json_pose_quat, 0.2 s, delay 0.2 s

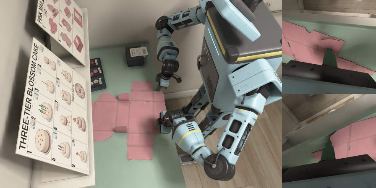R 309 -79 27, 29 4 -96, 13 99 8, 0. L 343 174 22, 28 -23 -93, 13 97 -20, 0. Base. Camera 492 732 1184, -5 -56 -83, -99 10 0
{"right": {"position": [0.309, -0.079, 0.027], "rotation": [0.144, 0.070, 0.987, 0.033], "gripper": 0.000}, "left": {"position": [0.343, 0.174, 0.022], "rotation": [0.150, 0.050, 0.981, -0.109], "gripper": 0.000}, "base": [0.000, 0.000, 0.000]}

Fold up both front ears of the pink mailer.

{"right": {"position": [0.312, -0.057, 0.052], "rotation": [0.132, 0.082, 0.976, 0.152]}, "left": {"position": [0.343, 0.174, 0.017], "rotation": [0.147, 0.050, 0.981, -0.112]}}
